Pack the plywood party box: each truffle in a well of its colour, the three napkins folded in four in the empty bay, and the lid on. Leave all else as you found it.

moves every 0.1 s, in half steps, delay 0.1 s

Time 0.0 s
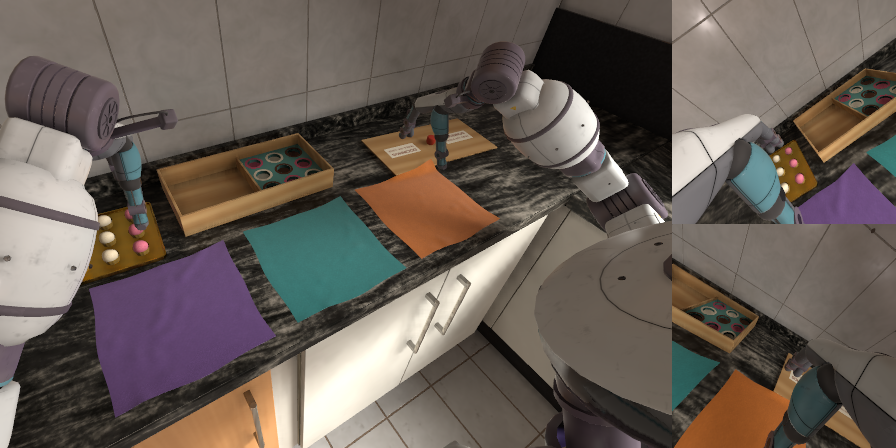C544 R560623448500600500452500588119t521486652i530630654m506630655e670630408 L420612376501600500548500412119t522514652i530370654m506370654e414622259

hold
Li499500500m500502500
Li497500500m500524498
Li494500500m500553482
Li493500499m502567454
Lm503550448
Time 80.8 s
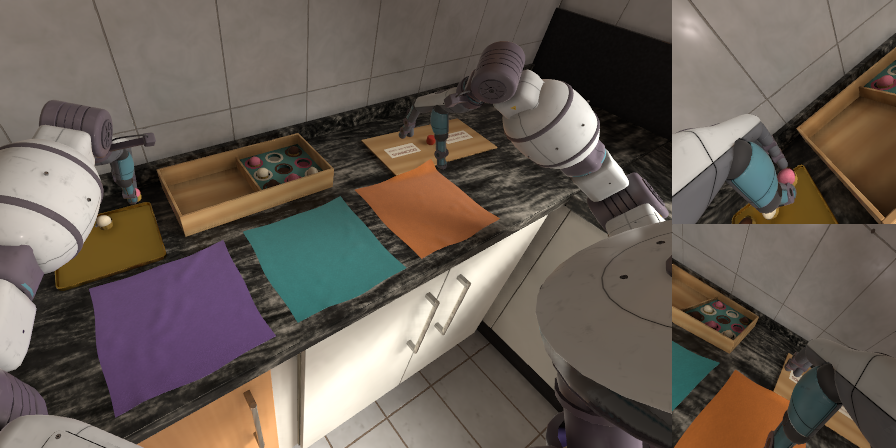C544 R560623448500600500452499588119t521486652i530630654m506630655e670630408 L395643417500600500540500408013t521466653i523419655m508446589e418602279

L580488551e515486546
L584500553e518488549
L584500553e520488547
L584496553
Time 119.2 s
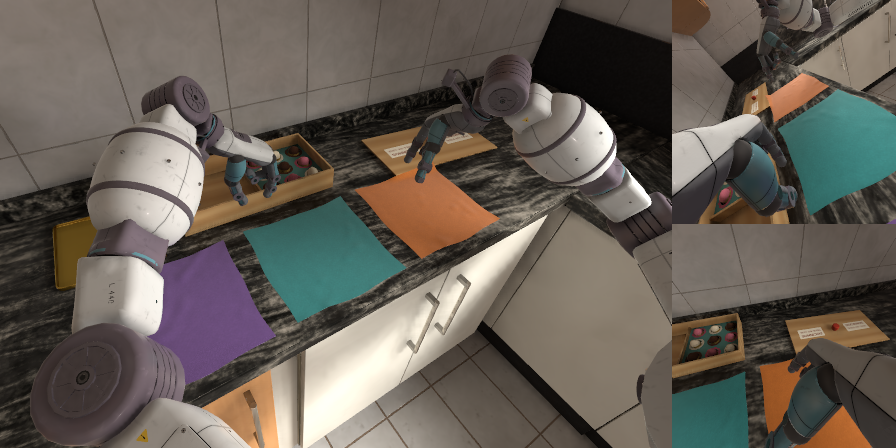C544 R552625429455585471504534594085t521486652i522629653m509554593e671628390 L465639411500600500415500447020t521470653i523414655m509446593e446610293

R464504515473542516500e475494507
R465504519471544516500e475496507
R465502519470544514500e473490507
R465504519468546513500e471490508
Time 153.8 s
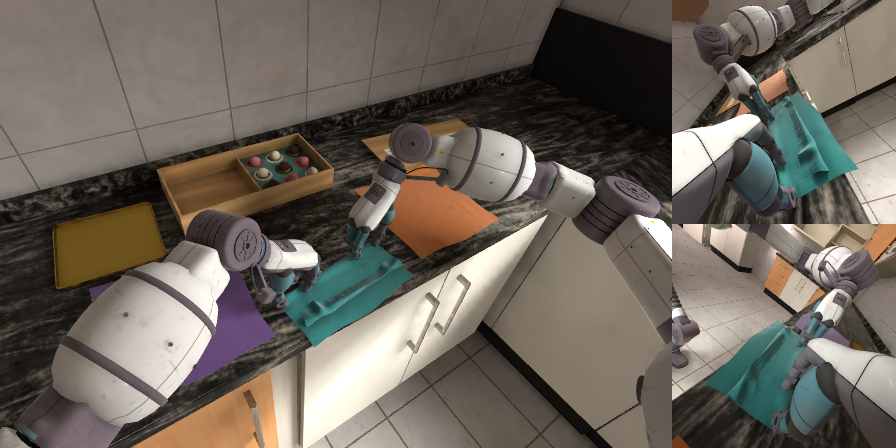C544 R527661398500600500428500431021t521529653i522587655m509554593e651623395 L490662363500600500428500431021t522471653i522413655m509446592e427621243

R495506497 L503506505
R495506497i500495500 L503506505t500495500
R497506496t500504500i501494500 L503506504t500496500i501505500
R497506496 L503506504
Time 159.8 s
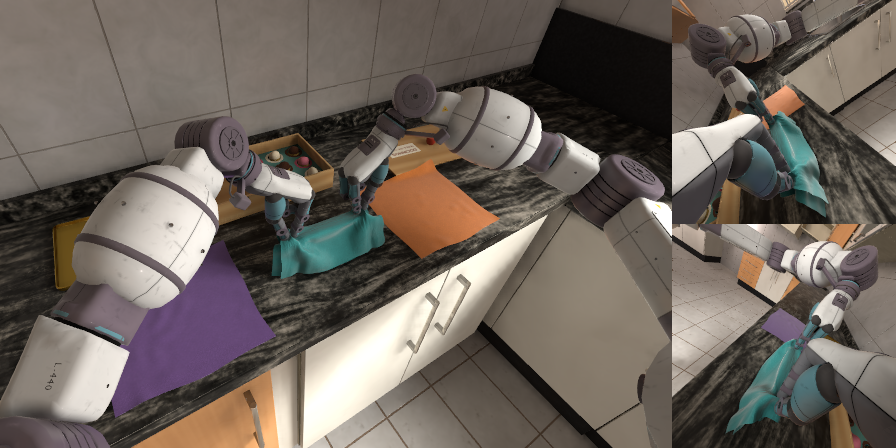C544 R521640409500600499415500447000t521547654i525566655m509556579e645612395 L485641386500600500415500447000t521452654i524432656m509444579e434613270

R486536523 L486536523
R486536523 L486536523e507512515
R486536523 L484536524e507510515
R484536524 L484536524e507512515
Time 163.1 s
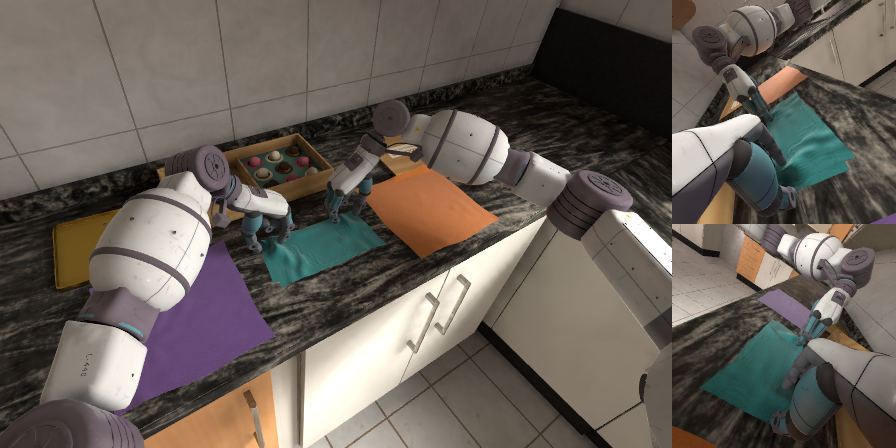C544 R516661424500600500415500447022t521529653i522588654m509554593e636621395 L473661397500600500415500447022t522471653i523413655m508446593e437622276

R503474495 L500482500
R505462487 L502470500
R509460476 L504466501e501480506
R515470460 L509468506e502476510
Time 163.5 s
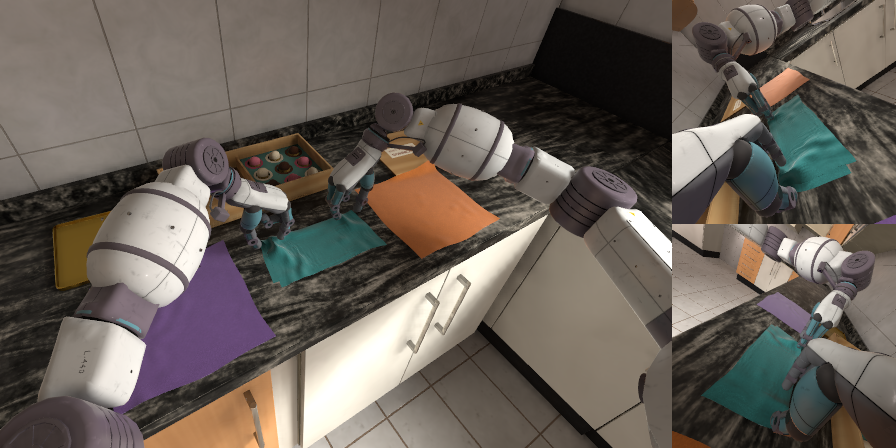C544 R517655422500600500415500447022t521529653i522588654m509554593e637619395 L473657397500600500415500447022t522471653i523413655m508446593e437621276

R517484450e537490501 L517476513e507484515
R517496444 L526486517
R517494442 L531492522
R517500442 L533498522
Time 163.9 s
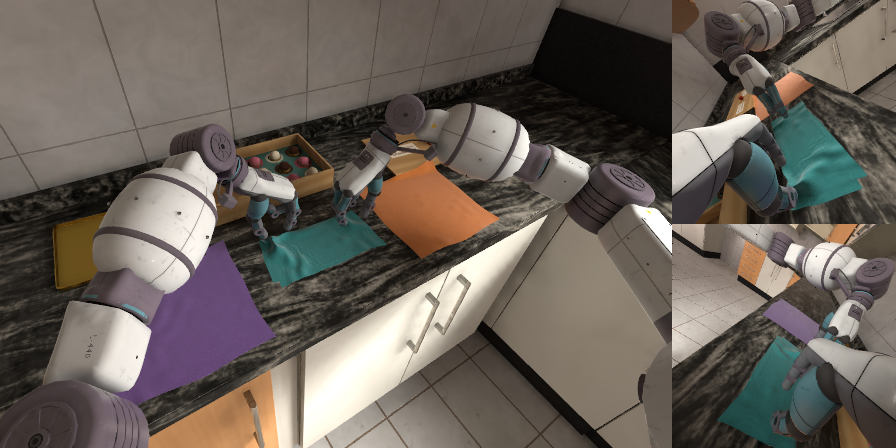C544 R520652411500600500415500447022t521529653i522588654m509554593e644616395 L477652400500600500415500447022t522471653i523413655m508446593e438617279

R509498445 L533500524
R490502451 L533504522
R473506456 L533506522
R458508462 L533508522e513494522
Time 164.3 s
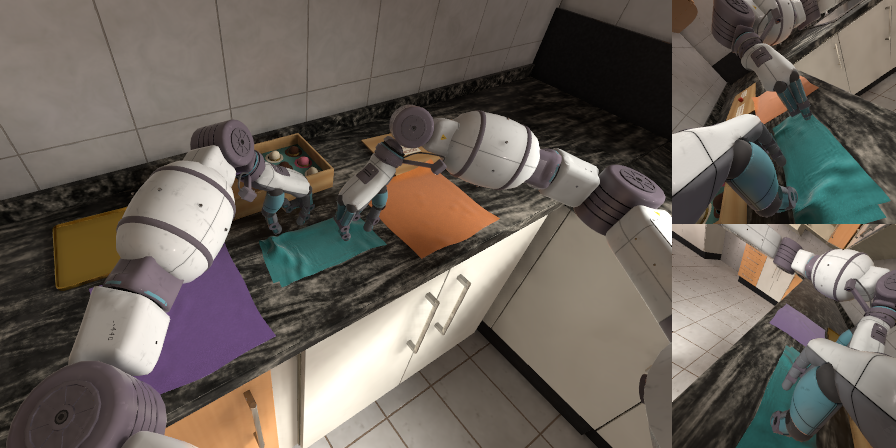C544 R521651400500600500415500447022t521529653i522588654m509554593e649616395 L485653405500600500415500447022t522471653i523413655m508446593e441618285

R453508467 L533508522
R455506470 L530504518
R462504475 L525502515
R470504482 L519502513
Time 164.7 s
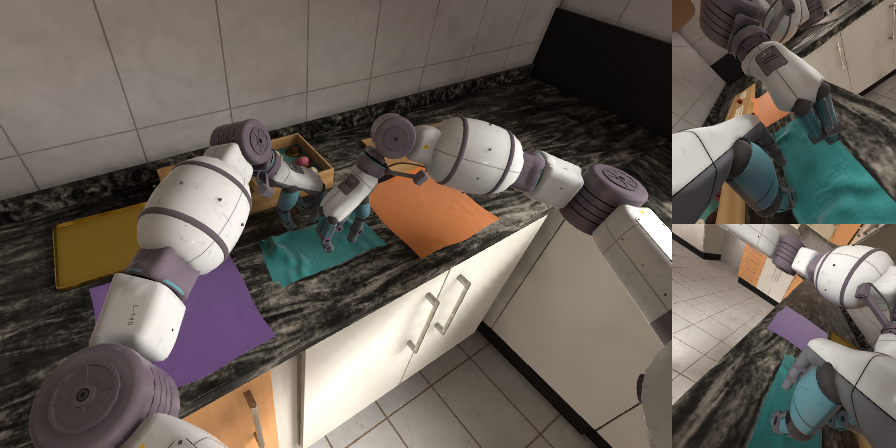C544 R511653393500600500415500447022t521529653i522588654m509554593e641617395 L491654409500600500415500447022t522471653i523413655m508446593e444617290

R479504486 L514502509
R490502492 L507502505
hold
hold
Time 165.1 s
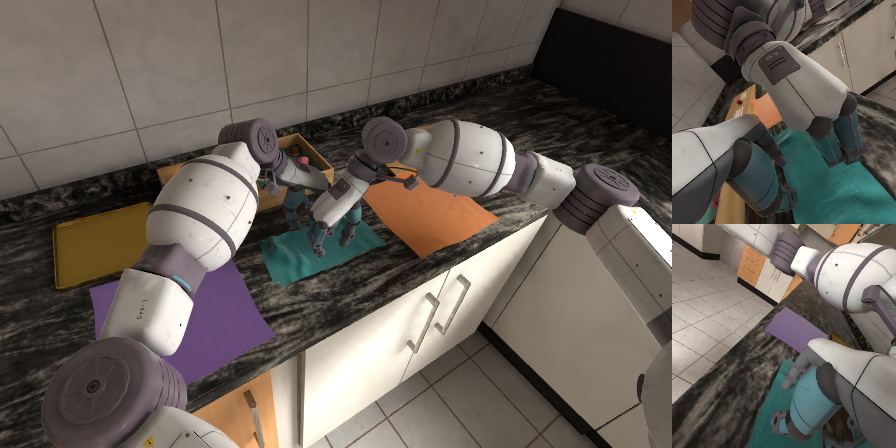C544 R507654390500600500415500447022t521529653i522588654m509554593e637617395 L494654411500600500415500447022t522471653i523413655m508446593e446618292

hold
R500504500 L500504500
R498510502 L500510500
R498516502 L500516500
R498520502 L498520500
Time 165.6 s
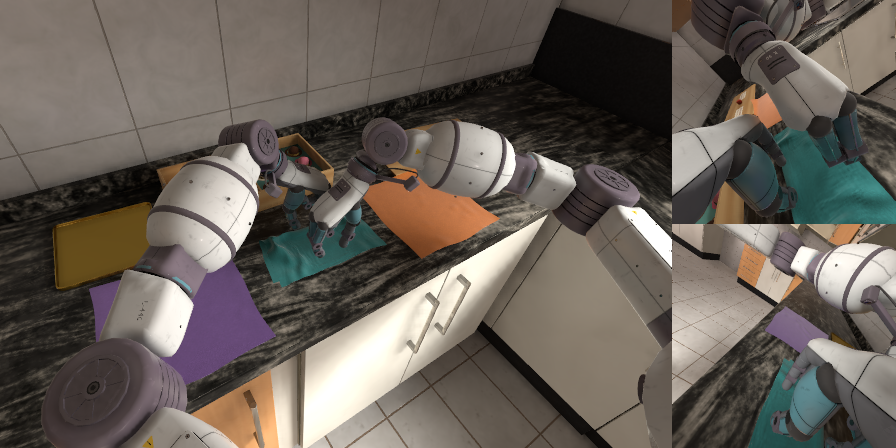C544 R507655391500600500415500447022t521529653i522588654m509554593e637618395 L494655410500600500415500447022t522471653i523413655m508446593e446618292

R498522502 L498522502
R498522502 L500522502
R498518502 L500518500
R498516502 L500514500
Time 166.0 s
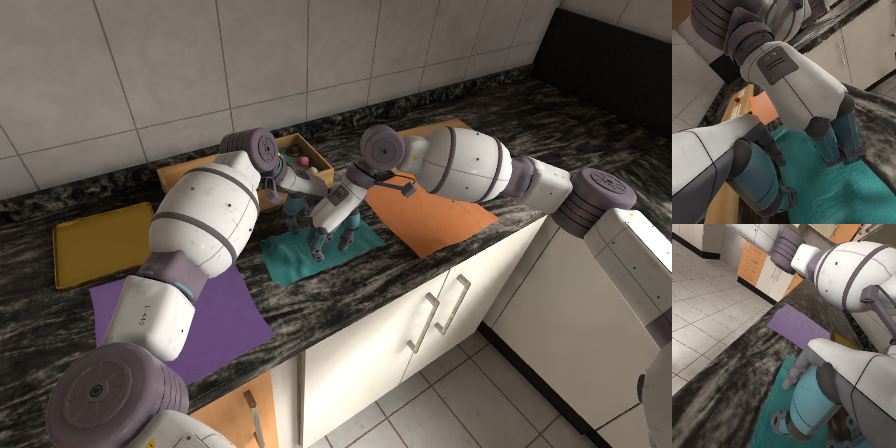C544 R507659391500600500415500447022t521529653i522588654m509554593e637620395 L494660411500600500415500447022t522471653i523413655m508446593e446621292

R500512500 L500512500
R500510500 L500510500
Rt500501500
Rt501506499i501495499m500500498
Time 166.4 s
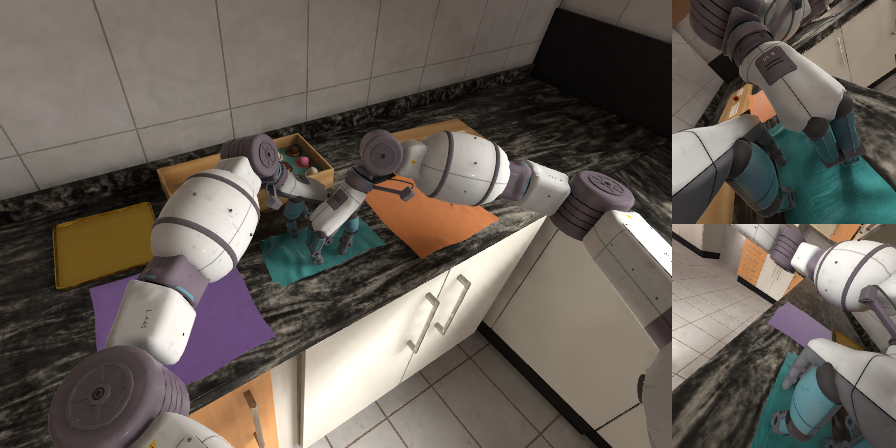C544 R507661391500600500415500447022t521529653i522588654m509554593e637621395 L494662411500600500415500447022t522471653i523413655m508446593e446622292

Rt501512498i501490498m500499496
Rt502514497i502487497
Rt501510498i501492499m500500496
Rt500503500i500498500m500500496
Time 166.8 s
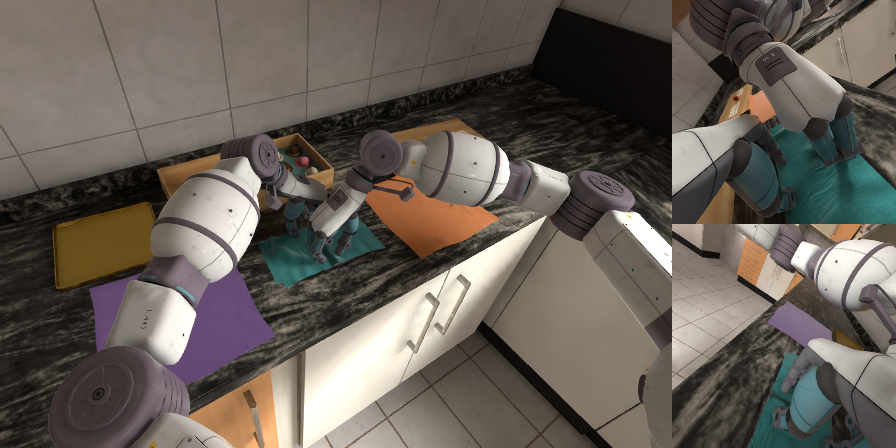C544 R507662391500600500415500447008t522538651i524579653m509553589e637621395 L494662411500600500415500447022t522471653i523413655m508446593e446622292

Rt499498501i499503501m500500496 Li499500500
Rt500500501i500499501m500500496 Lt500497500i500502500
Rt500507499i501493499m500500496 Lt500494500i500504500
Rt501511497i502489497
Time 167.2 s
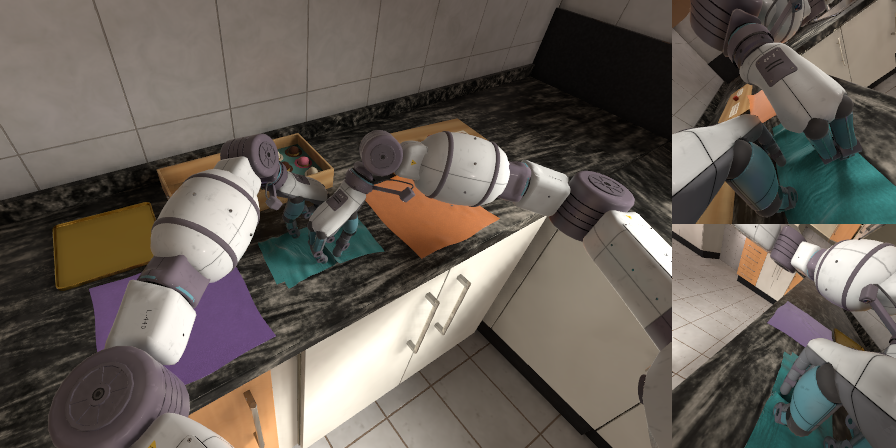C544 R507662391500600500415500447004t522541651i524577653m509554585e637621395 L494662411500600500415500447021t522471653i522413655m508446593e446622291

Rt501511497i502489497m500501497 Lt500495500i501505500
Rt500508498i501492498 Lt500495500i501505500
Rm500501498 Lt500495500i501505500
Rt500507498m500501498 Lt500495500i501505500
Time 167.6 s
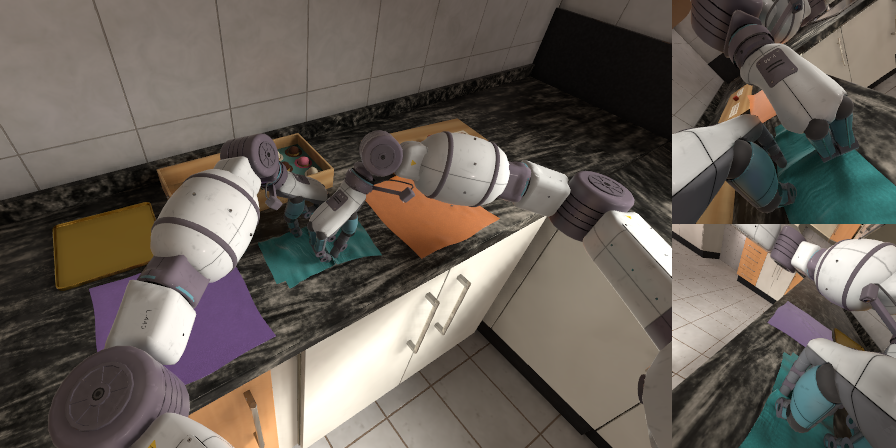C544 R507662391500600500415500447000t523549650i525569651m509554581e637621395 L494662411500600500415500447014t522465654i523417655m508446593e446622292

Rt500508498i501493498 Lt499495500i500506500
Lt499495500i500506500
Ri501492498 Lt500495500i501507500
Rt501509497 Lt500495500i501507500
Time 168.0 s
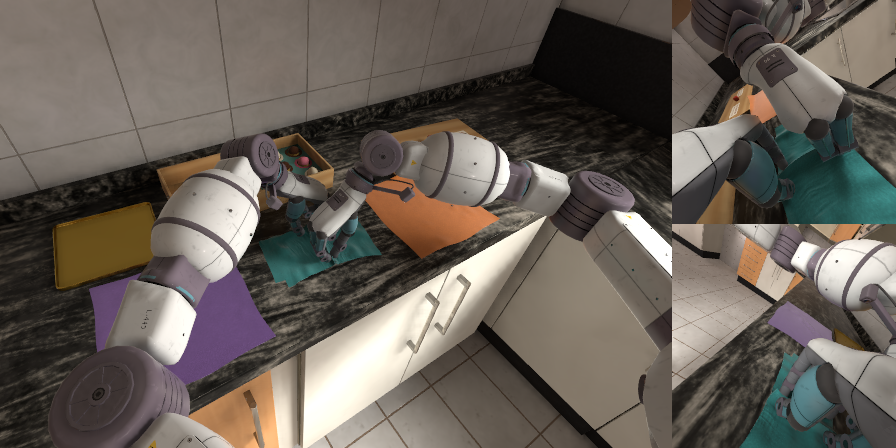C544 R507662391500600500415500447000t522549650i525569652m509555579e637621395 L494662411500600501415501447005t521459654i523421655m508446593e446622292

Ri502491497 Lt500494500i501508500
Rt501510497i502491497 Lt500494499i501508499
Lt500494499i501509499
Lt500495500i501508499
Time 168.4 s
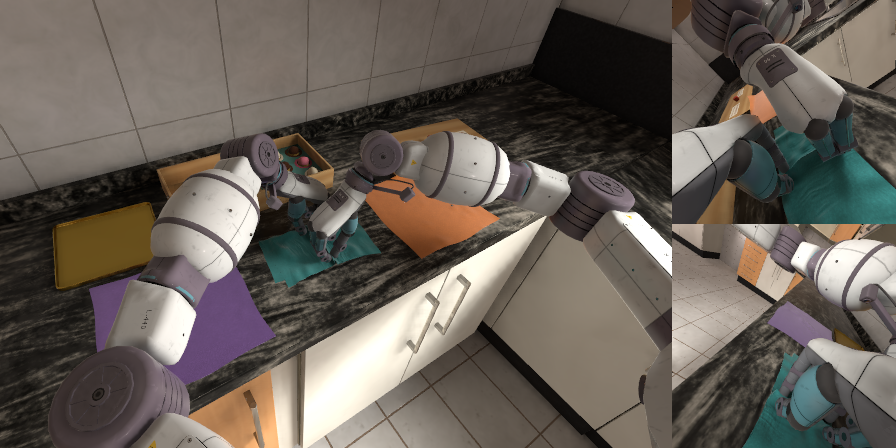C544 R507662391500600500415500447000t523549651i525569652m509555579e637621395 L494662411500600501415501447000t521453654i524428656m508446593e446622291

Ri501490497 Li501507499
Lt500495500i501508498
Lt500495498i501506498
Rt501511496i502490496 Lt501488496i502513496m500500498
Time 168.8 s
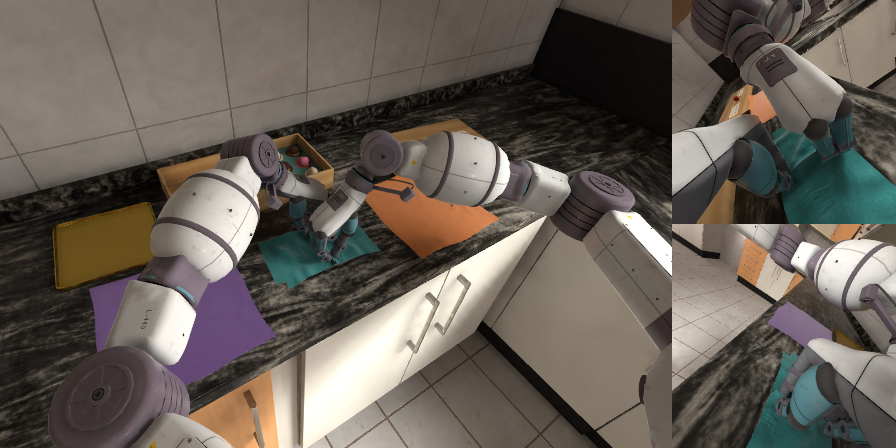C544 R507661391500600500415500447000t522549651i525568653m509555579e637621395 L494662411500600501415500447000t521451654i524431656m508446593e446622291

Lt502482493i504520493m500501496
Lt502479492i504523492
Lm500500496
Lm500500496
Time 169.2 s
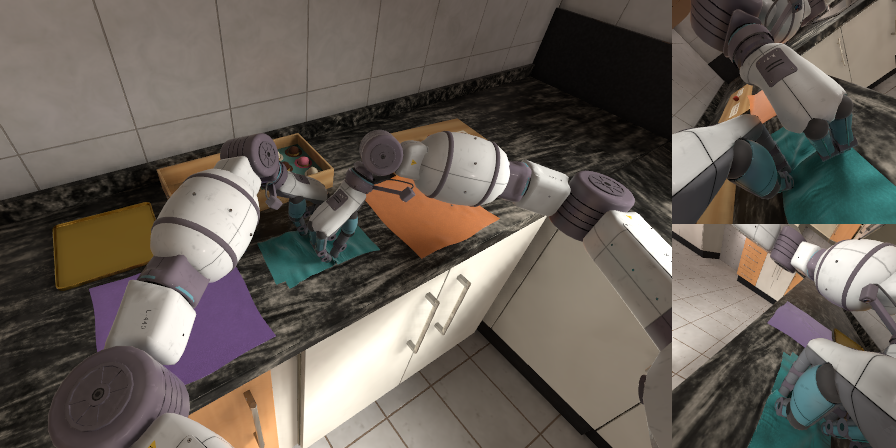C544 R507661391500600500415500447000t523549651i526568653m509555579e637621395 L494662411500600501415500447000t522452654i526433656m508447589e446622291

Lt502477492m500500496
Lm500500496
Lm501500496
Lm501500496
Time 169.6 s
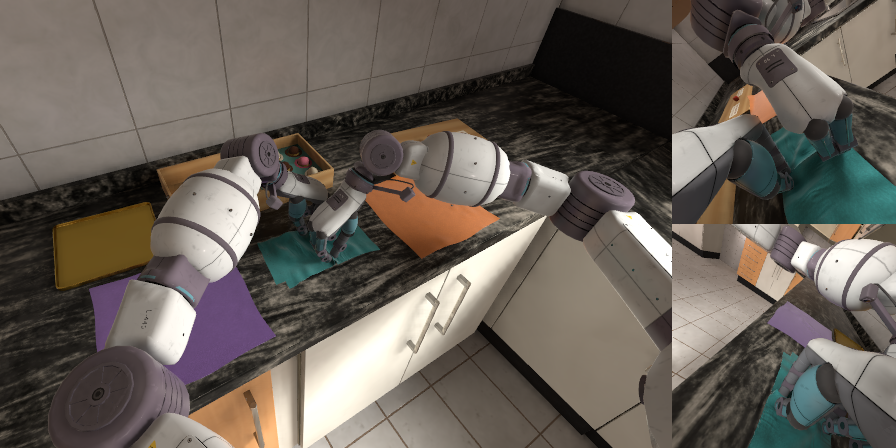C544 R507661391500600500415500447000t523549651i526568653m509555579e637621395 L494662411500600500415500447000t521453654i525434655m508446584e446622292

Lm500500496
Lm500499497
hold
Lm500498499
hold
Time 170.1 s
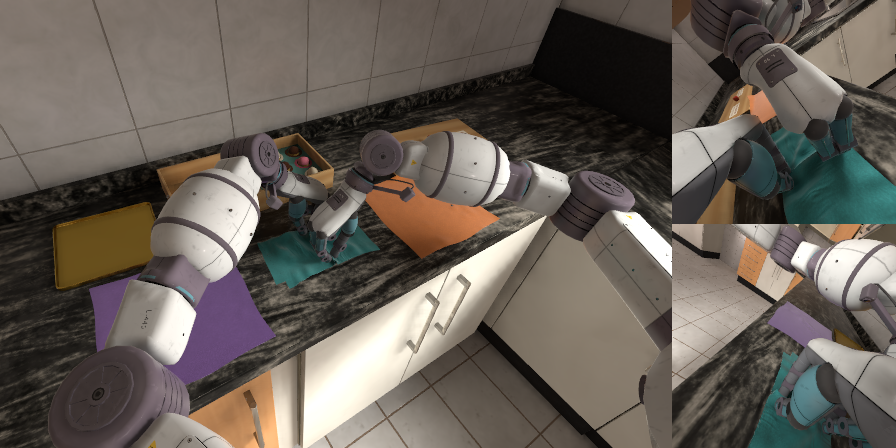C544 R507661391500600500415500447000t523549651i526568653m509555579e637621395 L494662411500600500415500447000t521453654i525434655m509445579e446622292

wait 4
R500492500 L498494500e500490502
R500480500 L498482500e501484504
R500464500 L500466500e501480504
R500454500 L502454500e501476504
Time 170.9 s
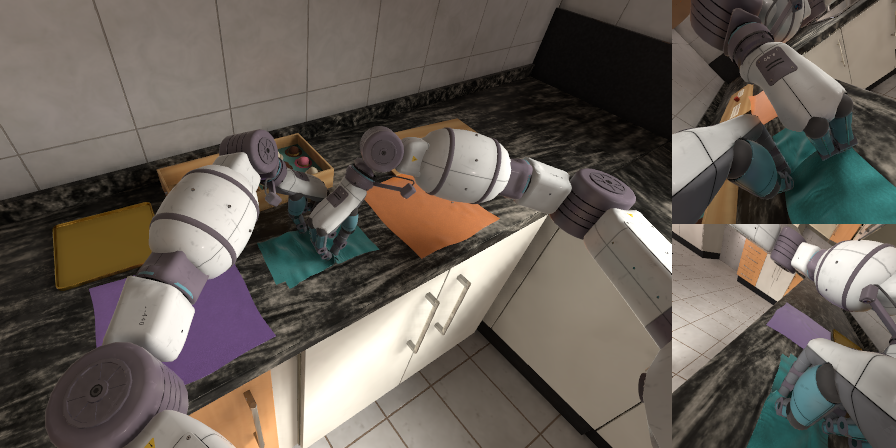C544 R507659391500600500415500447000t523549651i526568653m509555579e637620395 L493659411500600500415500447000t521453654i525434655m509444579e446620292

R500446500 L502444500e501470504
R500446500 L500446500
R500448500 L500448500
R498450500 L500450500
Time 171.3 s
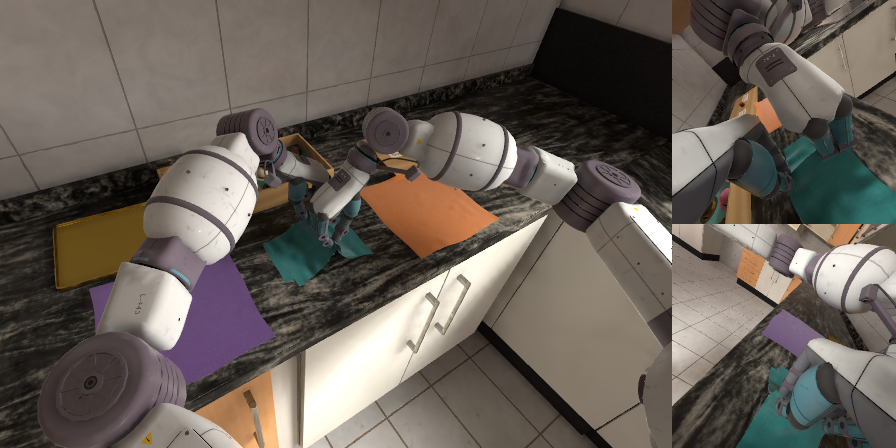C544 R507647391500600500415500447000t523549651i526568653m509555579e636615395 L494648411500600500415500447000t521453654i525434655m509444579e446615292

R500450500e494466499 L500448500
R500448500 L500448500
R500446500 L500448500
R500450500 L500448500e505468505
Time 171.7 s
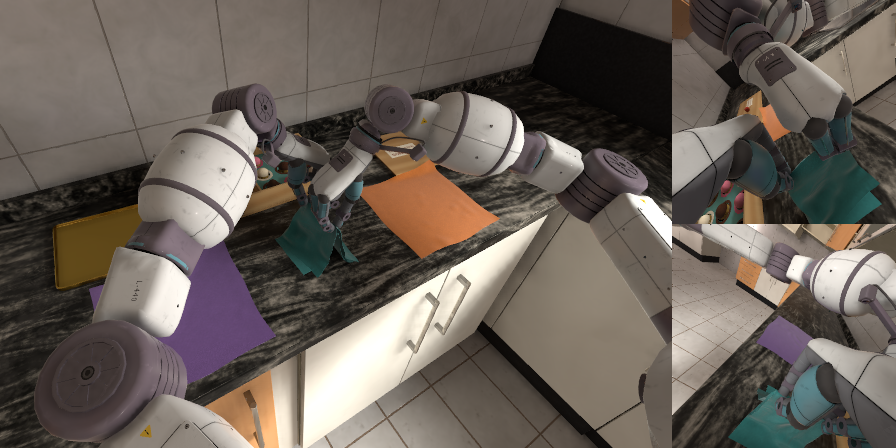C544 R507636391500600500415500447000t523549651i526568653m509555579e635608395 L493637411500600500415500447000t521453654i525434655m509444579e447610293

R500450500 L500448502
R500450500 L500450500
R500454500 L500456500
R498462500 L500462500
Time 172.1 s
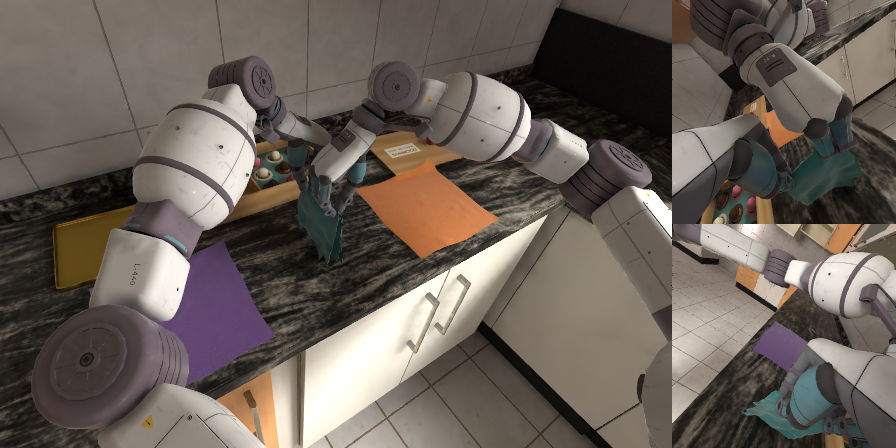C544 R507625391500600500415500447000t523549651i526568653m509555579e634603395 L493626411500600500415500447000t521453654i525434655m509444579e448604295

R498472500 L500472500
R500480502 L500482500
R500490502 L500490500
hold
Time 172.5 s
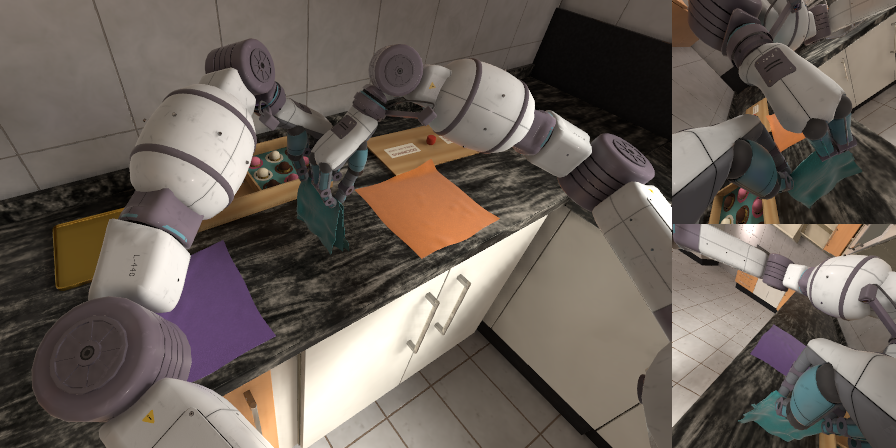C544 R507620391500600500415500447000t523549651i526568653m509555579e632600395 L493621411500600500415500447000t521453654i525434655m509444579e449601296

hold
hold
hold
hold
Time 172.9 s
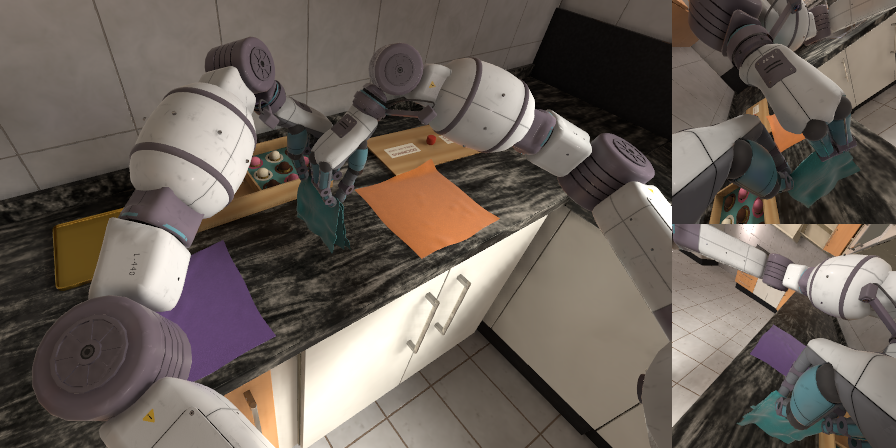C544 R507620391500600500415500447000t523549651i526568653m509555579e632600395 L493620411500600500415500447000t521453654i525434655m509444579e449601296

hold
hold
hold
hold
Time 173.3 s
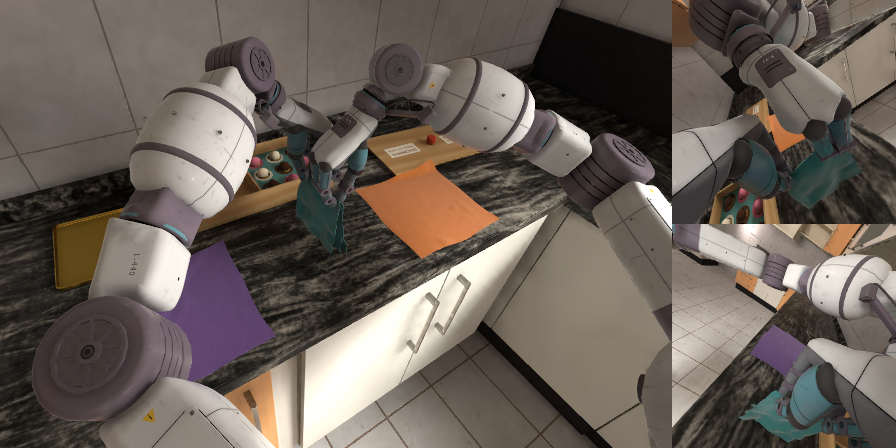C544 R507620391500600500415500447000t523549651i526568653m509555579e632600395 L494620411500600500415500447000t521453654i525434655m509444579e449601296

hold
hold
hold
hold
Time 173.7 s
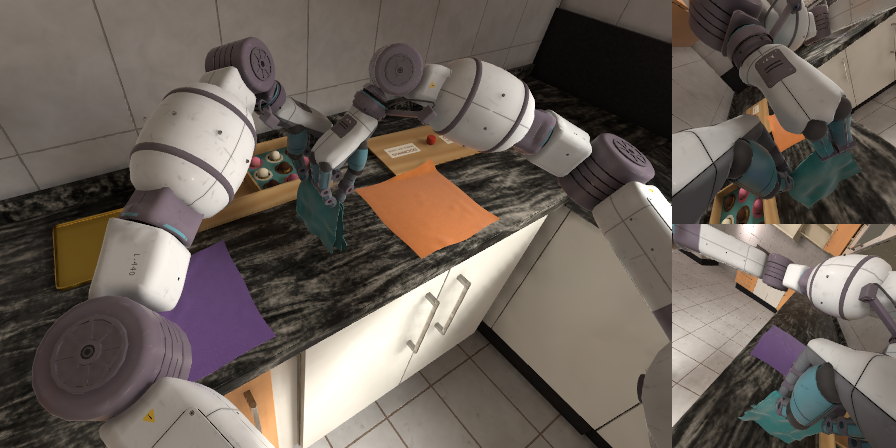C544 R507620391500600500415500447000t523549651i526568653m509555579e632600395 L494620411500600500415500447000t521453654i525434655m509444579e449601296

hold
hold
hold
hold
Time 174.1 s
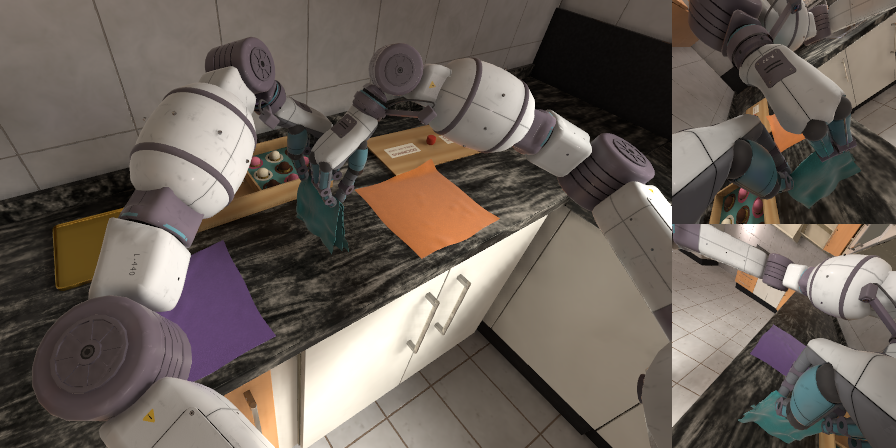C544 R507620391500600500415500447000t523549651i526568653m509555579e632600395 L494620411500600500415500447000t521453654i525434655m509444579e449601296

R496484501 L496486501
R492470502 L490470502
R488462500 L490462502e507474503
R488464500 L490462502
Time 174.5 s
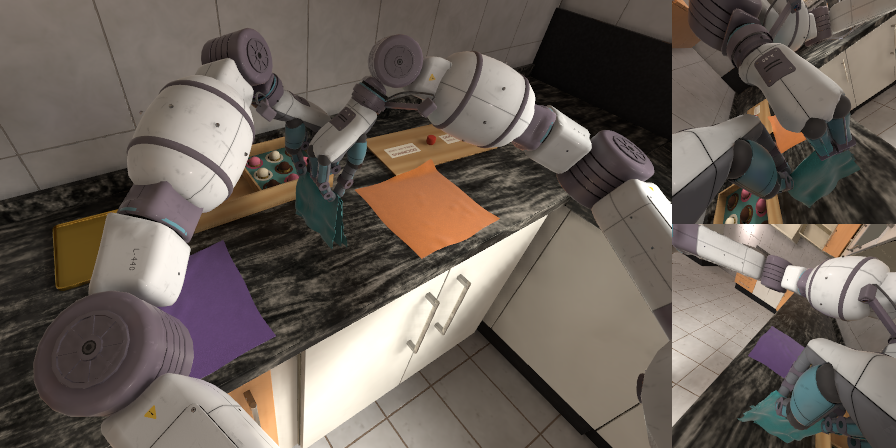C544 R506616392500600500415500447000t523549651i526568653m509555579e631598394 L492616411500600500415500447000t521453654i525434655m509444579e450600296

R490462502 L490462502
R491464504 L490464502
R494480501 L494480501
hold
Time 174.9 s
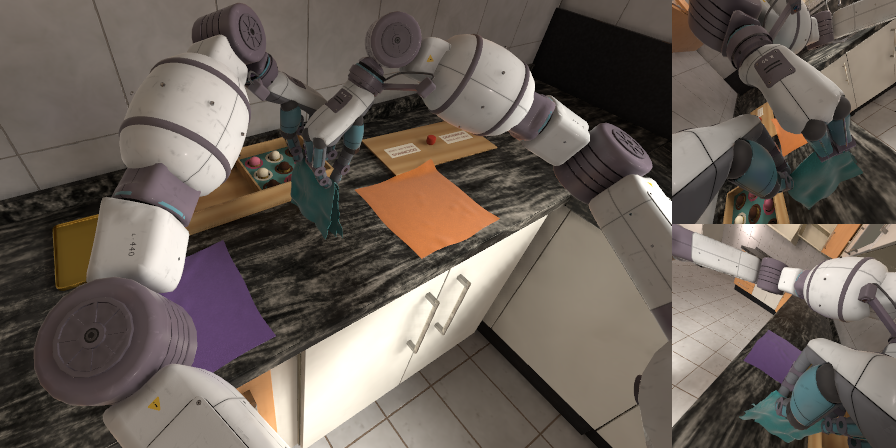C544 R503608392500600500415500447000t523549651i526568653m509555579e627594393 L490609411500600500415500447000t521453654i525434655m509444579e452595298

hold
hold
hold
hold
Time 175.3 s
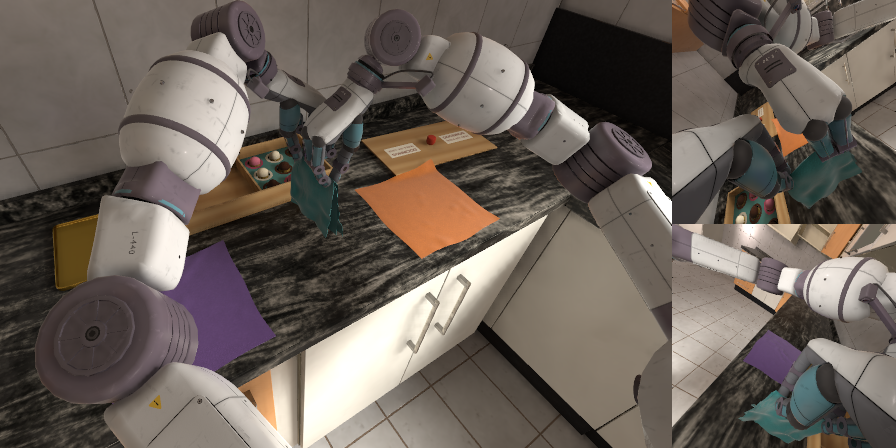C544 R503608392500600500415500447000t523549651i526568653m509555579e626594393 L490609411500600500415500447000t521453654i525434655m509444579e452595298

hold
hold
B501501500
B505504500
B511510500
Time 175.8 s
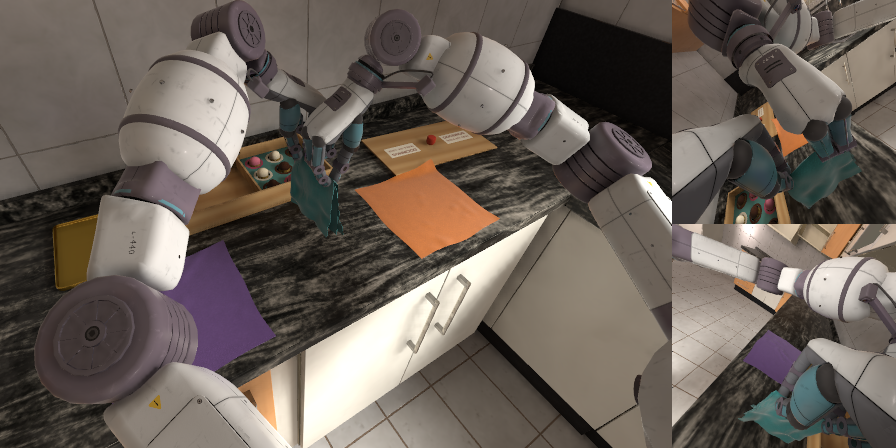C544 R503608392500600500415500447000t523549651i526568653m509555579e626594393 L490608411500600500415500447000t521453654i525434655m509444579e452595298

B519517500
B526523500
B532528500
B536531500
